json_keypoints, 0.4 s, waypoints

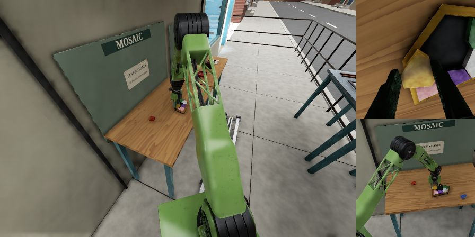R 897 -30 893, 0 0 -100, 69 -72 -1, 45. Base. Head -14 44. Camera 20 175 1610, 70 -17 -70, -24 -97 0
{"arm": {"points": [897.6, -30.7, 1013.5, 874.9, -6.8, 893.7, 919.6, -53.4, 893.3]}, "base": [0.0, 0.0, 0.000], "head": [-0.243, 0.769]}

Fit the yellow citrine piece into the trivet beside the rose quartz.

{"arm": {"points": [907.1, -39.1, 1011.5, 886.9, -17.5, 891.5, 928.0, -60.1, 891.5]}, "base": [0.1, 0.0, 0.000], "head": [-0.244, 0.769]}
